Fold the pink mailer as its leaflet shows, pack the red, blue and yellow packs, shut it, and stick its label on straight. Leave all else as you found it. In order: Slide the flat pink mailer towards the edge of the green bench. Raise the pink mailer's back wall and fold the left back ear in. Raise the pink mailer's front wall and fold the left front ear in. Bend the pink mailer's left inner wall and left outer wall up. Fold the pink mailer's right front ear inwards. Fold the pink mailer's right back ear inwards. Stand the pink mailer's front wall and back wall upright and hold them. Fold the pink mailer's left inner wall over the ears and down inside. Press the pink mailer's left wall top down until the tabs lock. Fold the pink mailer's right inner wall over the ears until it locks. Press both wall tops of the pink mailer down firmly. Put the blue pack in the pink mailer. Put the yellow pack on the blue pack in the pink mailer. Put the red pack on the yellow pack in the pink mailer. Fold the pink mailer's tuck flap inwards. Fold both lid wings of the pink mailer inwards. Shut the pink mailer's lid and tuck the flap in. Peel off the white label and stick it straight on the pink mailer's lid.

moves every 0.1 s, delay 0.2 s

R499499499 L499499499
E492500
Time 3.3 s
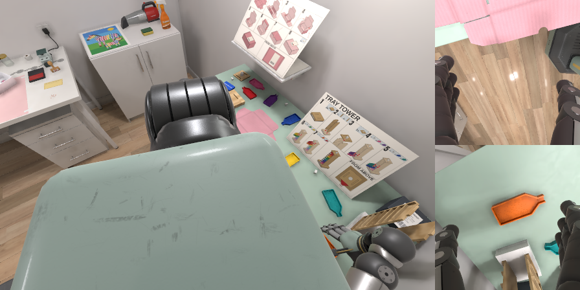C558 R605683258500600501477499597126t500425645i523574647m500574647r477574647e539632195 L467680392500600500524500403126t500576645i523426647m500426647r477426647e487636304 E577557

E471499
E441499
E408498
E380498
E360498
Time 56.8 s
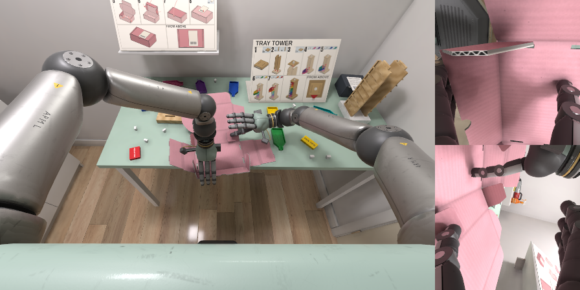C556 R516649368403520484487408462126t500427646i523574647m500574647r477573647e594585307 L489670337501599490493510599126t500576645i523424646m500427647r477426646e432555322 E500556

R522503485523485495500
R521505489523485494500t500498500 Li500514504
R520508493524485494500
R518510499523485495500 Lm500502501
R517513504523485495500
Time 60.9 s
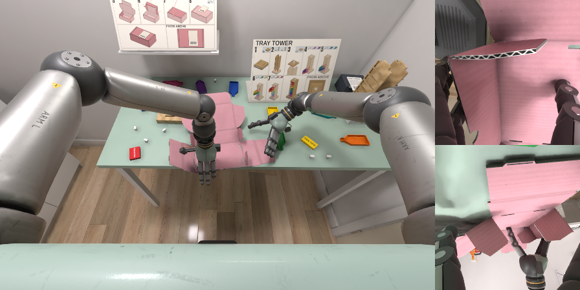C556 R542665370430567474526490404126t500424645i523604628m500604628r477604628e589569315 L489670338501600492494508599126t500573646i523427646m500422645r477454652e431555322 E500556

Ri500501498 Li500509502m500508502r500507499
Ri500504496 Li500515504m500515505
Rm500500501 Li500515503m500515504r500507500
Li500515503m500515504
Rm500501500 Li500515502m500515503
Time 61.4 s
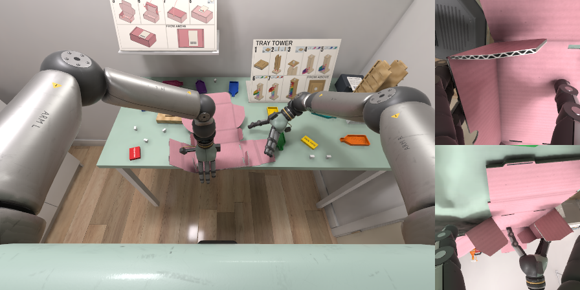C556 R542665370430567474526490404126t500424645i523602630m500603628r477604628e589569315 L489671338501600492494508599121t500573646i523440649m500435649r477458651e431555322 E500556

Li500515501m500515502
Li500515500m500515501r500503499
Rm500501499 Li500515500m500512500
hold
hold
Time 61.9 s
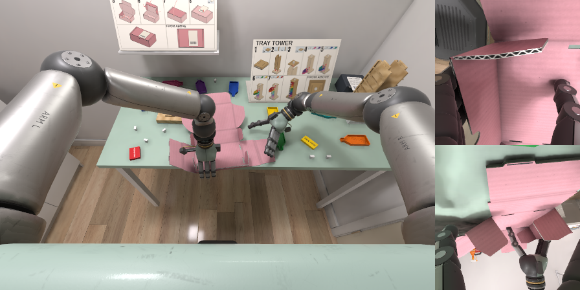C556 R542665370430567474526490404126t500424645i523604628m500604628r477604628e589569315 L489671338501600491494509599101t500573646i523457651m500454651r477461650e432555322 E500556

hold
hold
R492505498501497500500 L496506497493499500500
R485511496501493500500 L496505497492498500500
R481513495501491500500 L496505497491498500500
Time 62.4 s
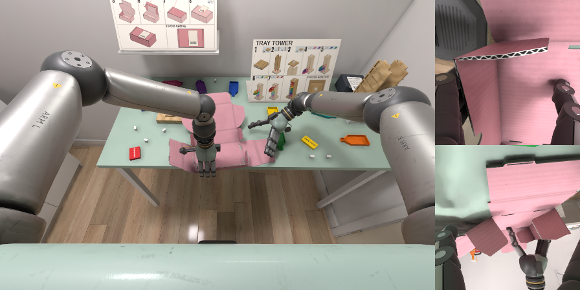C556 R541666370431567473528490404126t500424645i523604628m500604628r477604628e588570315 L488670338501600490494510599096t500572646i523464651m500459651r477461650e431555322 E500556

R481511496501492501500 L496505497491499500500
R478506495 L496505497491499500500
R476501494501499500500 L496505497491498500500
R477494492 L496505497491498500500
R481490488500500500500 L496505497491498500500
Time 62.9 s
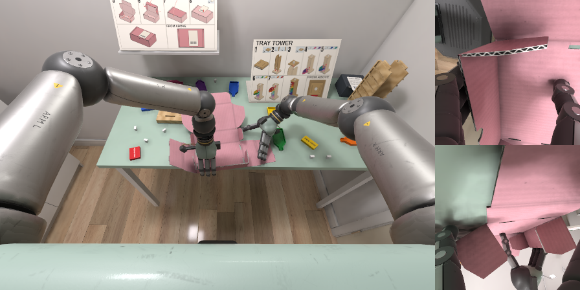C556 R530670367433567467538492408126t500424645i523604628m500604628r477604628e579575316 L489669338503599485492515598095t500572646i523464651m500459651r477461650e432556322 E500556

R487489483500501504500 L497505497491498500500
R490491477500502508500i500502498 L498505497491499500500
R490496477500507509500e533501487 L498505496490499500500
R487500479501512507500e538506482 L498505496490499500500
R486502483502515504500e535508481 L497505496490499499500
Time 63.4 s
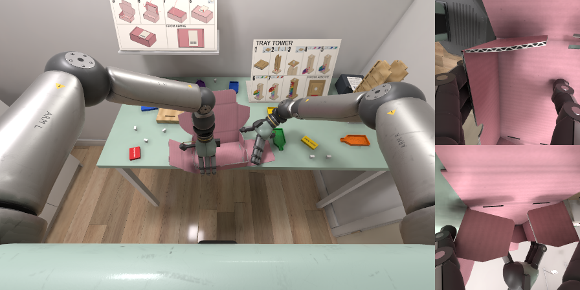C556 R524666359426561473531495405126t500422643i523604628m500604628r477604628e591567314 L489668339503598479490521597095t500571646i523464651m500459651r477461650e433556322 E500556

R486501487502514503500 L497505497491499499500
R489501492501508502500 L498506497491499499500
Rm500501499 L499506497490499499500
R495500498499500500500m500503496 L499506497490500499500
L499506497490500499500
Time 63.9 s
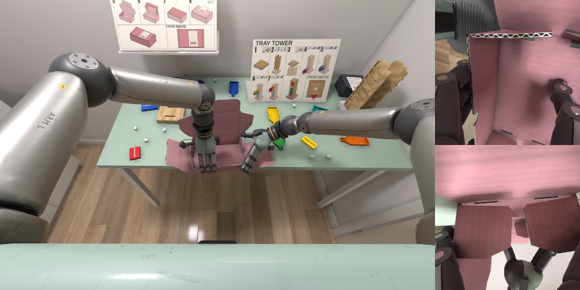C556 R520667355419557490511499401126t500421643i523604628m500605627r477604628e603570307 L489667339504596474487527596093t500570647i523464651m500459651r477461650e435556322 E500556

Rm500503497 L499506497490500499500m500506499r500501500
Rm500504496 L499506496490500499500r500502500
L499506496491500498500r500503499
Rm500501499 L499506496490500498500m500506499
Rm500497503 Lr500504499
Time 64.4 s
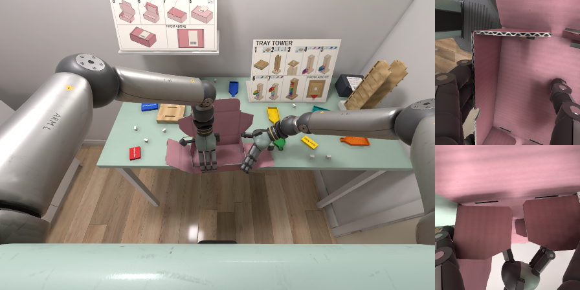C556 R520667355419557490510498401126t500421643i523604628m500609623r477604628e604570307 L489666340505595469486532594088t500568647i523464651m500462650r477461650e437557322 E500556

Rm500496504 Li500503499
Rm500496504
Rm500497503
hold
R495500496i500466519m500466520r500467519 Lt500498501i500501500m500502500r500501500
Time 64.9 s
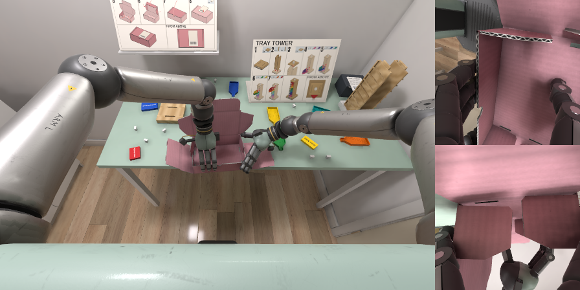C556 R520667355419557491510498401126t500421643i523604628m500605627r477604628e604570307 L489666340505594467485534593086t500568648i523466650m500464650r477462649e438557322 E500556

R494500494500500500500t500507503i500468519m500469519r500469519 Lt500501500i500499500m500499500r500499500
R493500492500502500500t500510505i500471517m500473516r500472516
R491501493501503499500t500511505i500486506m500484508r500488506 Lt500501500i500498500m500498500r500498500
R491501496501503499500t500511505m500490505 L498507496491502499500i500498500r500498500
Ri500490504 L497504497486504498500t500499501m500498500r500497500
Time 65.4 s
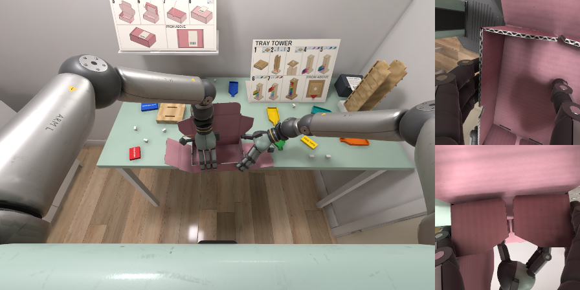C556 R519667353418557493507498400126t500421643i523579644m500584642r477580644e605569306 L488666341505594466485534593090t500571647i523465650m500464650r477462649e438557323 E500556

Rr500495502 L496503498483505498500t500502500i500496499m500496499r500494499
L496503498482505498500t500506498i500494497m500492497r500488498
L497504497485504497500i500490497m500488497r500483498
R494502499 L498506495489502498500t500508496i500486497m500484497r500482498
Li500481498m500481499r500483499
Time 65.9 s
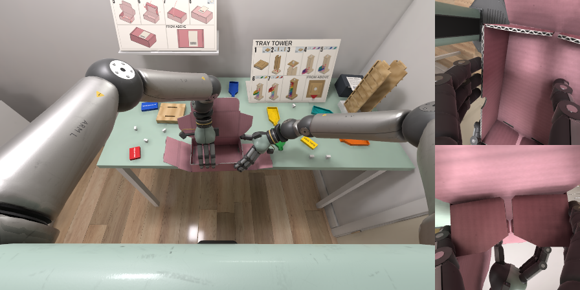C556 R519667353418557493506497400126t500421643i523578645m500583642r477580644e606569306 L487663343504588452491548587098t500572647i523459648m500457648r477451648e451560322 E500556

Lt500509495i500480499m500484500r500487500
Lt500511494i500478500m500482500
Rt500511505i500489505 Lt500512493i500488500m500486499r500491499
Lt500513493i500493500
L497507490495501499500t500506497i500502500m500502500r500501500
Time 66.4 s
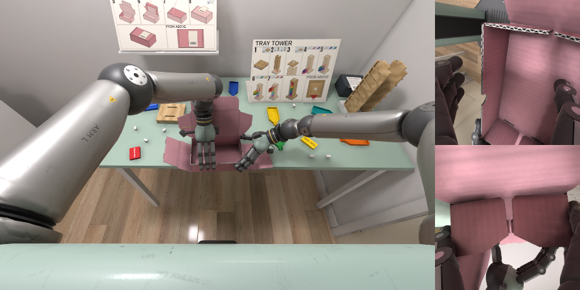C556 R519667353419558493506497400126t500422643i523579645m500584642r477580643e606569306 L488663343504587450491550586125t500573646i523430647m500430647r477431647e453560321 E500556

L497495488501502499500t500498500i500506500m500508500r500507500
L497480486507504500500t500492501i500509500m500511500r500511500
L495466489512502501500t500487501i500510499m500511499r500511499
L495460492515495502500t500487501i500510500m500511500r500511500
R501501497t500509503r500496502 L493461495516487502500t500490500i500510500m500511500r500511500
